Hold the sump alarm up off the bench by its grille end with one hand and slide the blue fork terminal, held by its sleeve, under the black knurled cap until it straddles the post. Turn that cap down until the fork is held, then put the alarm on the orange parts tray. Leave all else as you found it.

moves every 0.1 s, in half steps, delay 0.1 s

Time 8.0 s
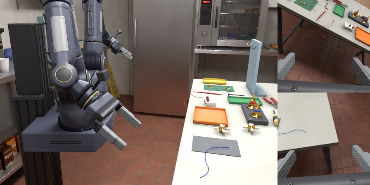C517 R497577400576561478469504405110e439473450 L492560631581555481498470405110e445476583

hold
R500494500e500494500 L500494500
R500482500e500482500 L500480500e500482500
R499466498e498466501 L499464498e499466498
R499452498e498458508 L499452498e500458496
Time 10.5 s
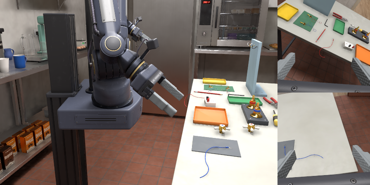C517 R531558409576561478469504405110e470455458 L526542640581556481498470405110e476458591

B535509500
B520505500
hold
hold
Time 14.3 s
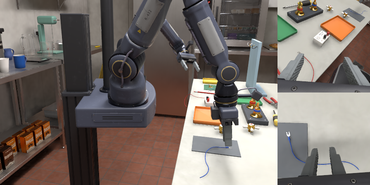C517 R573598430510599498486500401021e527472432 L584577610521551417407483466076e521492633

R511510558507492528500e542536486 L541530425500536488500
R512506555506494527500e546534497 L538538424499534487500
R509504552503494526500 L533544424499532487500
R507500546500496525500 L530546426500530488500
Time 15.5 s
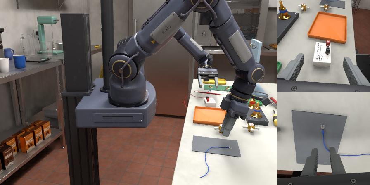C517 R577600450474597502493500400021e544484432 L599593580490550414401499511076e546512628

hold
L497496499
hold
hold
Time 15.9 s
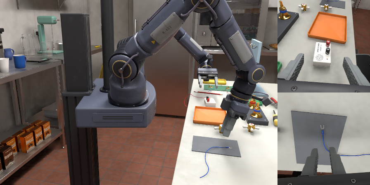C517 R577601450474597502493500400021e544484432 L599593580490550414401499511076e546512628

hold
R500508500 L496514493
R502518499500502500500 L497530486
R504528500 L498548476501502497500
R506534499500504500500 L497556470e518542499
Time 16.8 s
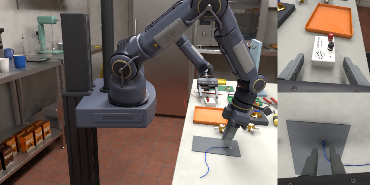C517 R579610450474597502491500400021e549491432 L598607572490550414401501512076e550521627

R497508499 L498514488
L497504495
R498500501
hold
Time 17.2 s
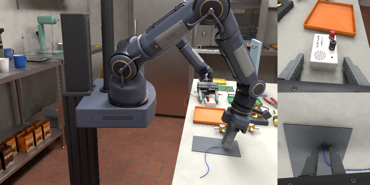C517 R579612450474597502491500400021e551492432 L598611570490550414401501512076e551524627

hold
R500502500
R500506500500498500500
hold
R497504499
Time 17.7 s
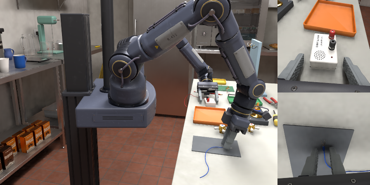C517 R579613450474596502492500400021e551493432 L598611570490550414401501512076e551523627

R497504499
R497504499
R497498499
hold
hold
R500500500
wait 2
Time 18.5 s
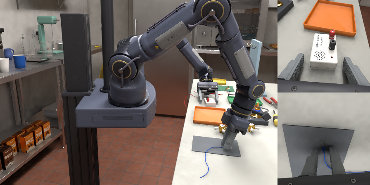C517 R579614450474597502492500400021e552493432 L598611570490550414401501512076e551523627

hold
hold
R497498499500500500478 L497498499500500500460
L497498499500500500460
L498498501500500500460
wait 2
L499500498500500500460
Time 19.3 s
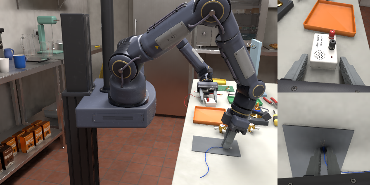C517 R579613450474596502492500400005e552493432 L598611570490550414401500512055e551523627

L499500498500500500460
L499500498500500500490
L497498499500500500490
L497498499500500500490
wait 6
R497498499
hold
hold
hold
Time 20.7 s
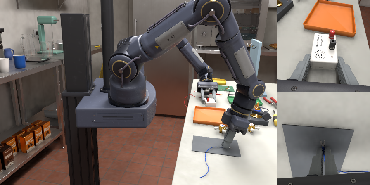C517 R579613450474596502492500400003e551493432 L598611570490550414401500512049e551523627

R497480499 L499482498
R497458499 L499464498
R496432505 L496440497
R493416513 L495428491
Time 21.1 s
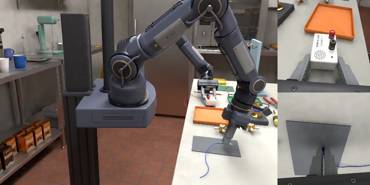C517 R579608450474597502492500400003e549490432 L598607570490550414401500512049e551521627

R492400527500498500500 L488430466500496500500
R489398543500496500500 L480448436500490500500
R485404556500496500500 L474472416499488498500
R484412566500496500500 L473488405499488498500
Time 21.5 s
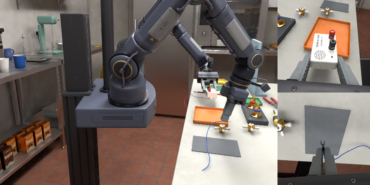C517 R577588457475597501494500400003e539479434 L595594561494551414400500507049e547509625

R482428583501494502500 L470498400498486501500
R480450596501494502500 L471498402500486500500
R476472605500492500500 L471498406500486500500
R474488610502492499500 L471498411500488500500
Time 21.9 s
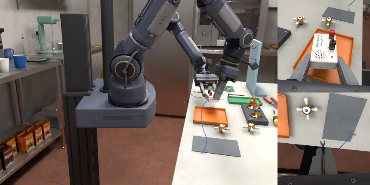C517 R574574475474597500498500400003e534472440 L590594540502550414400501498049e547505623

R474498613500492500500 L475498427500488500500
R479504610500492500500 L483498445500492500500
R481516602502494499500e545522544 L492498473
R481528598502494499500e552530544
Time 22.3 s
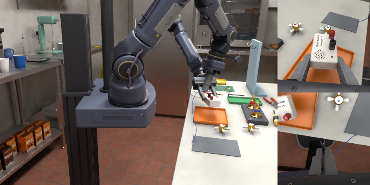C517 R569574498475597498504499400003e540473450 L586594526508551414400500491049e550507622

R487544583502494499500e558540543 L497498499
R492556573502494499500e562550541
R502556556
R511542540502498499500
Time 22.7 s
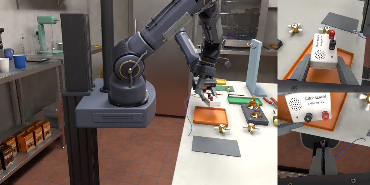C517 R567584515474597498508500400003e551481459 L586594526508551414400500491049e550508621

R520522523
R524508510
R516500500500500500500
hold
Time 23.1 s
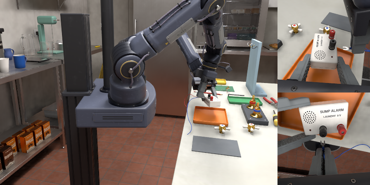C517 R571589520475597498509500400003e557486464 L585594526508550414400500491049e550508621

hold
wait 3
L498498497
hold
hold
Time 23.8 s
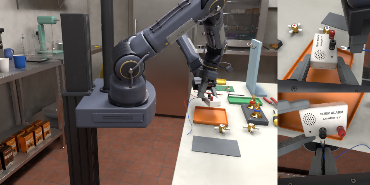C517 R571589520475597498509500400003e557487464 L586594526508550414400500491049e550508621

hold
R502498499
R505498497
R507498496
R507498496
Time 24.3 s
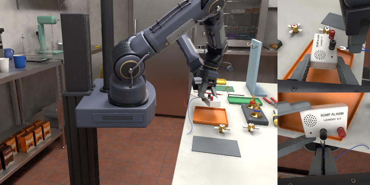C517 R572588520475597498509500400003e557487464 L585594525508550414400500491049e551508621

hold
hold
hold
R499500498
R501500497
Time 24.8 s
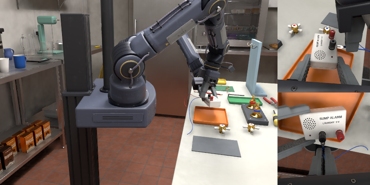C517 R573588519475597498509500400003e558487464 L586594525508550414400500491049e551508621

R503500496
R503498498
R504498500
R504498500
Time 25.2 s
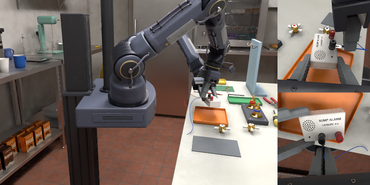C517 R574588519475597498509500400003e558487464 L586594525508550414400500491049e551508621

R504498500
R503498498
R503500498
R504500500
